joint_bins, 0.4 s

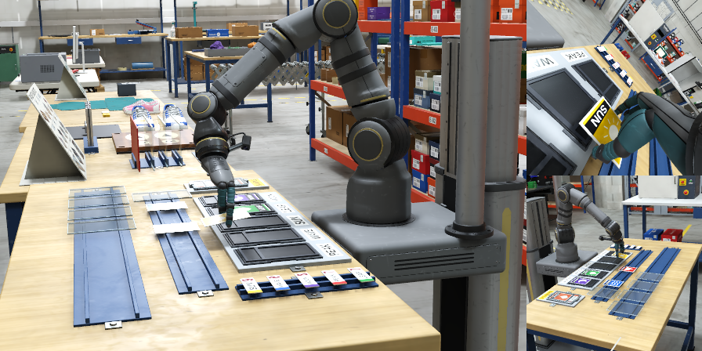R joints 46 15 39 120 34 58 -117, 387 52 45, 1 1 -100, 2 100 1, 41, tips 13 3 104, 13 75 105, 5 37 60. Torso joints 499. Base. Camera 651 1489 423, -22 -95 -20, -97 23 -2

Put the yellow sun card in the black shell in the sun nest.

155 114 108 146 116 157 101 121 128 128 128 128 128 128 128 128 128 128 128 128 128
